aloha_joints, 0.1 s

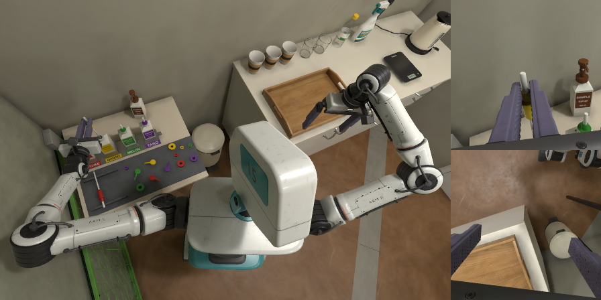R joints 156 49 -119 94 -48 111 -138, 360 -290 521, 0 0 -100, 0 100 0, 128. L joints 41 124 -79 117 -68 -21 -10, 419 614 314, 93 20 -32, 20 -98 -2, 13. Torso joints 400. Base. Camera -59 140 1231, 39 -10 -91, 2 -99 12
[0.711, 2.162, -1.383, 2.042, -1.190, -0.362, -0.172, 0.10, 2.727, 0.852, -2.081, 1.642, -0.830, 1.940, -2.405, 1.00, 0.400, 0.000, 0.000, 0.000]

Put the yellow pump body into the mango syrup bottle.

[0.691, 2.053, -1.483, 1.993, -1.203, -0.481, -0.217, 0.07, 2.727, 0.853, -2.081, 1.642, -0.830, 1.940, -2.406, 1.00, 0.400, 0.000, 0.000, 0.000]
